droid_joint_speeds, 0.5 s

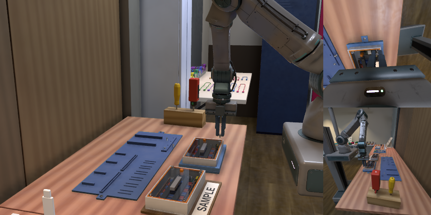R joints -4 46 -49 127 64 37 1, 377 -234 68, 0 0 -100, -100 6 0, 8. Torso joints 590. Base. Camera 326 1020 470, 21 -95 -24, -98 -21 0

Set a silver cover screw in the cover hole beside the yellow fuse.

[0.02, 0.01, 0.02, 0.00, 0.02, -0.01, -0.03, 1.00, 0.000, 0.000, 0.000, 0.000]
